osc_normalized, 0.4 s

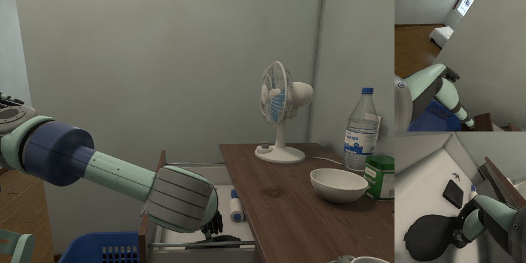R 312 -635 43, -2 -30 -95, 96 -26 6, 28, tips 15 26 124, 21 71 126, 4 67 125, -13 66 122. L 594 94 449, 28 -89 -35, -89 -37 25, 96, tips 15 12 123, 21 -106 124, 4 -106 125, -13 -107 122. Camera -473 -559 593, 97 -4 -24, -4 -100 0

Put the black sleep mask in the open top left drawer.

[0.000, -0.001, 0.082, 0.000, 0.000, 0.000, 0.25, -0.002, -0.040, -0.001, 0.002, 0.036, 0.000, 0.001, 0.044, -0.002, 0.004, 0.041, 0.000, 0.000, 0.000, 0.000, 0.000, 0.000, 0.000, -1.00, 0.000, 0.000, 0.000, 0.000, 0.000, 0.000, 0.000, 0.000, 0.000, 0.000, 0.000, 0.000]
